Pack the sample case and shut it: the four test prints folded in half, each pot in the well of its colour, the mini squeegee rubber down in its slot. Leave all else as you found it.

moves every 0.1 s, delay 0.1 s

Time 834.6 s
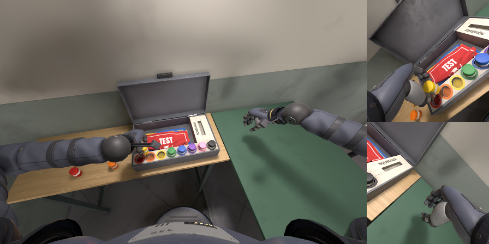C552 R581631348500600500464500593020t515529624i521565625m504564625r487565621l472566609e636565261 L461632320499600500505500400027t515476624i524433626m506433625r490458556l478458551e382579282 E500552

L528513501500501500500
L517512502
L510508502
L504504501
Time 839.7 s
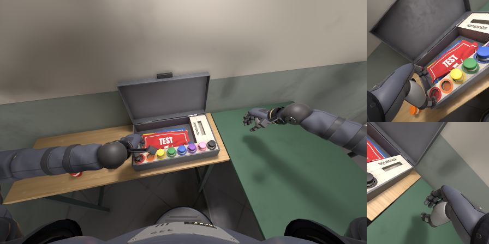C552 R581631348500600500464500593020t515529624i521565625m504564625r487565621l472566609e636565261 L453635317500600500509500400054t515487624i524419626m506419625r490459565l479461560e378578276 E500552

L455505494500495500500
L454509493500495500500
L455514493500495500500
L458519494500496500500
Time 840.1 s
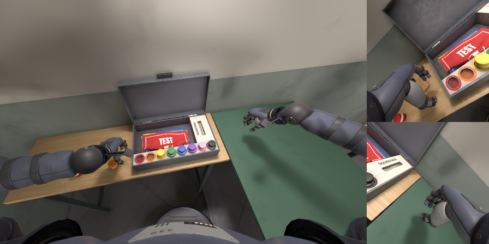C552 R581631348500600500464500593020t515529624i521565625m504564625r487565621l472566609e636565262 L431639314500600500517500401054t515487624i524419626m506419625r490459565l479461560e366565255 E500552

L464521495500496500500
R500500500 L471519497500497500500
L479514498500498501500
L486509498500498501500
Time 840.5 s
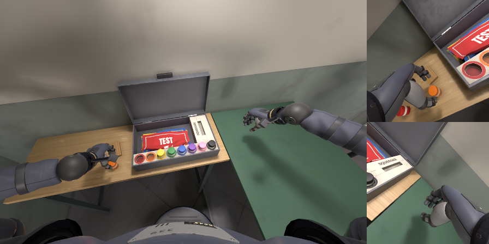C552 R581631348500600500464500593020t515529624i521565625m504564625r487565621l472566609e636565261 L418647312500600500521500402054t515487624i524419626m506419625r490459565l479461560e364560248 E500552

L493505499
hold
hold
hold
L500503500
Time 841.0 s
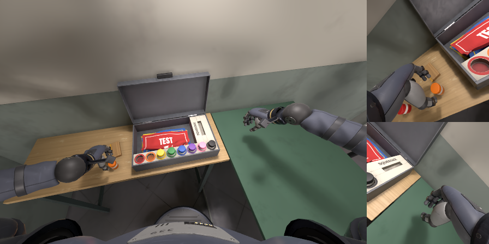C552 R581631348500600500464500593020t515529624i521565625m504564625r487565621l472566609e636565261 L416648312499600500522500403054t515487624i524419626m506419625r490459565l479461560e364560247 E500552

L500507500
L500511499
L500513499
L499515500
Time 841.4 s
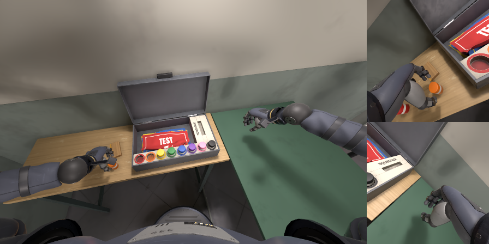C552 R581631348500600500464500593020t515529624i521565625m504564625r487565621l472566609e636565261 L416652312499600500522500403054t515487624i524419626m506419625r490459565l479461560e364561248 E500552

L499515500
L500512500
L501508499
L500504499
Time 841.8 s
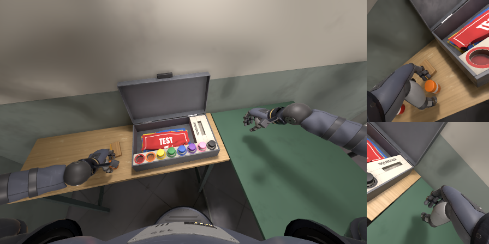C552 R581631348500600500464500593020t515529624i521565625m504564625r487565621l472566609e636565261 L416658312499600500522500403054t515487624i524419626m506419625r490459565l479461560e365565250 E500552

hold
hold
L500500500t500495500i500504500m500504500
Li500505500m500505500
Lt500495500i500505500
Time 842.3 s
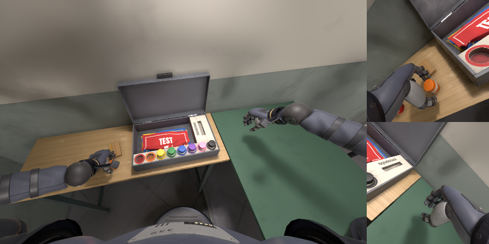C552 R581631348500600500464500593020t515529624i521565625m504564625r487565621l472566609e636565261 L416658311499600500522500403050t515485624i524420626m506421625r490459565l479461560e365565250 E500552

Lt500496500i500506500m500505500
Lt500496500i500506500m500505500
Lt500496500i500506500
Lt500496500i500506500m500505500
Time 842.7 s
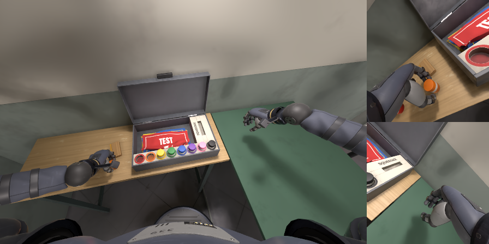C552 R581631348500600500464500593020t515529624i521565625m504564625r487565621l472566609e636565261 L416658311499600500522500403037t515480624i524428626m506428625r490459565l479461560e365565250 E500552

Lt500496500i500506500m500504500
Lt500496500i500506500m500504500
Lt499500500i500501500m500504500
Lm500504500
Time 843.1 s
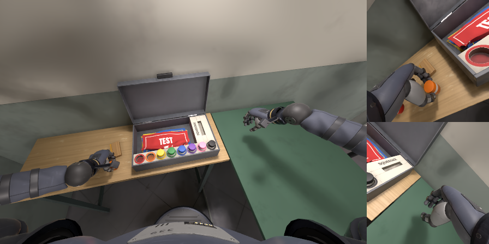C552 R581631348500600500464500593020t515529624i521565625m504564625r487565621l472566609e636565261 L416658312499600500522500403030t515478625i524433626m506432625r490459565l479461560e365565250 E500552

Lm500504500
Lm500505500
Lt501497500i499503500m501500500
Lt501492499i499505499m500501499l500500499
Lr500500497l500500497
Lm499502499
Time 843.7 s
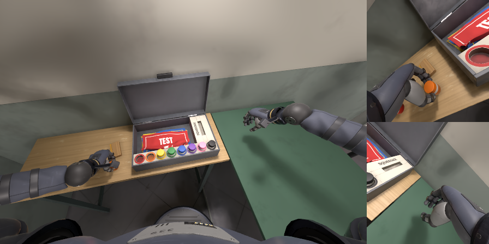C552 R581631348500600500464500593020t515529624i521565625m504564625r487565621l472566609e636565261 L416658312499600500522500403028t515478625i524434626m507435625r490459565l479461559e365565250 E500552

Lt501492498i500505499m500503499r500500497
Lt501491498r500500497l501500498
Ll501499498
Lr500500497l501499498
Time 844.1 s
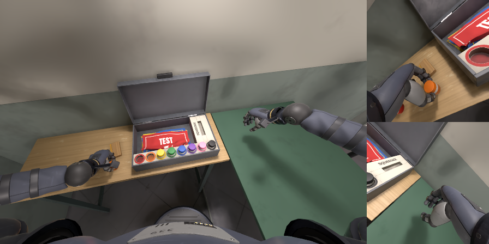C552 R581631348500600500464500593020t515529624i521565625m504564625r487565621l472566609e636565261 L416658311499600500522500403027t515477624i524433626m507435625r490460561l479461556e365565250 E500552

L500499500r500500497l500500498
L500495500
L500490500r500499498l500500498
L500484500
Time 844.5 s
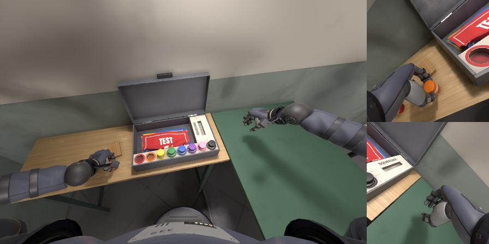C552 R581631348500600500464500593020t515529624i521565625m504564625r487565621l472566609e636565261 L416657312499600500522500403027t515477624i524433626m507435625r490460559l479460554e365564250 E500552

L501478500
L503473500r499499499l500499499
L507469501
L516470502500502500500
